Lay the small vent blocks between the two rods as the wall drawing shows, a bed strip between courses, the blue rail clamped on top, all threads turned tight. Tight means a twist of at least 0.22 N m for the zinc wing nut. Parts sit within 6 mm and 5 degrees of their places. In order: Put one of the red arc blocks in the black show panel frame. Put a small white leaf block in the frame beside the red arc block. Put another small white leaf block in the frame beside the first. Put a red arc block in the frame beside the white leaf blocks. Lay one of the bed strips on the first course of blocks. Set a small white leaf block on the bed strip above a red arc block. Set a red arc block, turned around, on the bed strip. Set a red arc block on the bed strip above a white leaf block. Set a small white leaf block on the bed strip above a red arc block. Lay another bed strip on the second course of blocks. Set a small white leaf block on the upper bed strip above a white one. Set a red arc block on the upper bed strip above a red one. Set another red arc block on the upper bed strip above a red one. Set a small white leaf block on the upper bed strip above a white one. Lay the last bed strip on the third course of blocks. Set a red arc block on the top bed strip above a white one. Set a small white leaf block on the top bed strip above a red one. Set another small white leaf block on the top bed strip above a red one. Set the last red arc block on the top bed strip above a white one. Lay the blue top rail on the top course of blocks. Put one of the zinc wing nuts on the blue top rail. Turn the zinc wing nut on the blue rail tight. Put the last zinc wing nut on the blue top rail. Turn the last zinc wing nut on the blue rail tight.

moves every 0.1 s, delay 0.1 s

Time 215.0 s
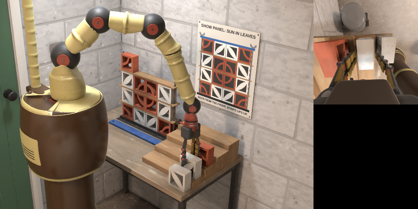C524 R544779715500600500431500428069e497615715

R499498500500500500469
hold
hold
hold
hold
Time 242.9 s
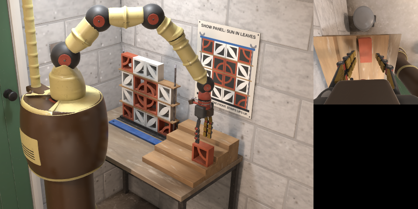C524 R561759733500600500433500426069e496607725

R498499500
R498505500500499500500
R498512500
R498520500
R499523500
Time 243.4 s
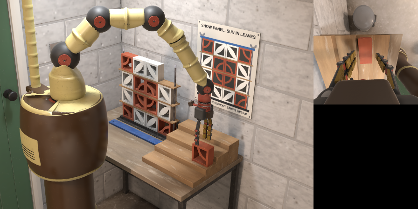C524 R561764733499600500433499426069e498611725

R498520500499500499500
R499512500
R498504500
hold
hold
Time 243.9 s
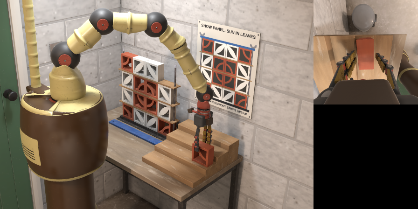C524 R561771733500600499433499426069e500616726

R499499500500500500469
R499499500
hold
hold
hold
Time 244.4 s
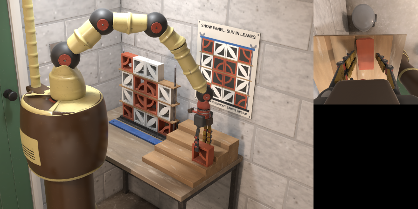C524 R561771733500600499433499426065e500616726

hold
hold
hold
hold
hold
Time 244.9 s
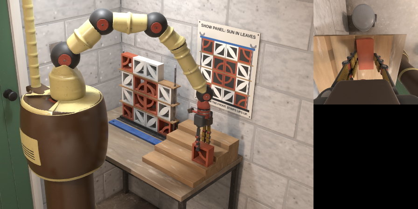C524 R561771733500600499433499426049e500616726

R498497500
R498492500
R498484501
R497471504
R493462509
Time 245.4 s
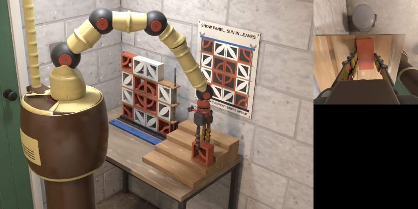C524 R560766733500600499433499426048e498611726

R488454516
R483451522500501500500
R482450526
R480453529
R480454530
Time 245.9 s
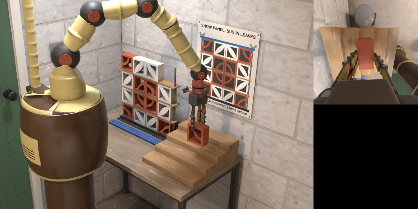C524 R553743745500600499433500426048e486592731

R480454531
R479454531501501501500
R478455531
R478455531
R479454533
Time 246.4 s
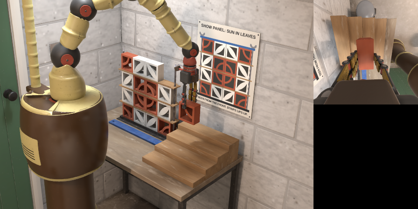C524 R542721761500600500432500427048e472576737

R479455533500501500500
R479456533
R479456533
R479455533
R479455533500501500500
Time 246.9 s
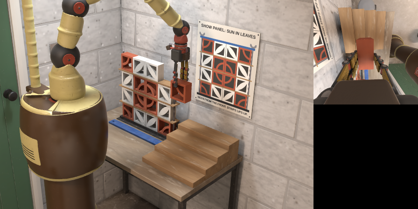C524 R531699778500600499431500428048e457564741

R479456533
R479456534
R479457534
R480457536
R481459537
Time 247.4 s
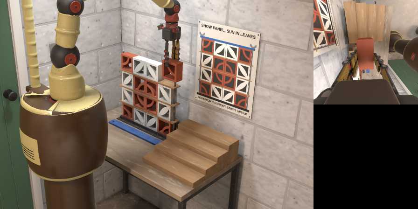C524 R521678796500600499430499428048e445556744

R483463541
R486469544
R492480548
R497492547
R500506539
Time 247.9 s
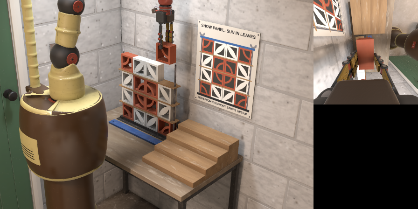C524 R515666820500600498430499428048e444558753

R502513528501499500500
R502515514
R501511504
R499505498
hold
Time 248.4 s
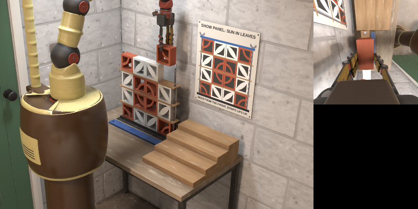C524 R516674828500600499431499428048e447562759

hold
hold
hold
hold
R501497497
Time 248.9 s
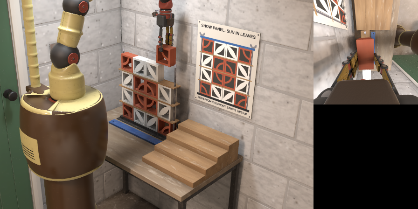C524 R516674829500600499431499428048e447562759

R501497496
hold
hold
hold
R503498495
R505499492
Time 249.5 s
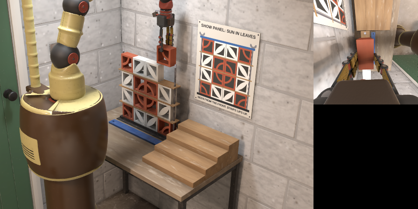C524 R516674828500600499431499428048e448562759

R506502492
R504504494
R502507496
R500508498
R499510498
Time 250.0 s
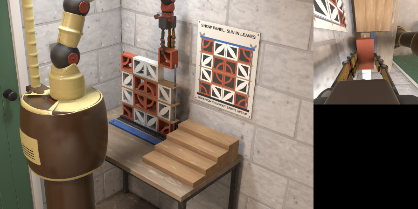C524 R518678826500600499431499428048e449564759

R499512498
R500513498
R500514498
R500514498
R500515498
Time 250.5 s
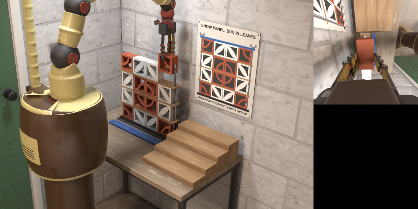C524 R518686826500600499431499428048e451567761

R500514498
R500514498
R500513498
R499513498
R499514498
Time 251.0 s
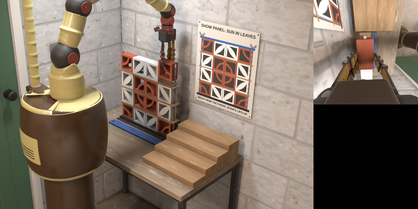C524 R518695826500600499431499428048e454570764

R499513498
R500509498
R500505499
R500501498
hold
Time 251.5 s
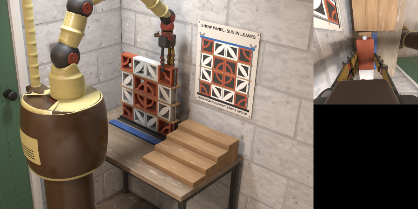C524 R518702826500600499431499428048e455573765

hold
R500500498500501500517
hold
R500500498500500500500
hold
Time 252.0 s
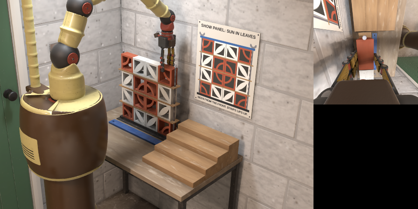C524 R518702826500600499431499428049e456573765

hold
hold
hold
hold
R500494498
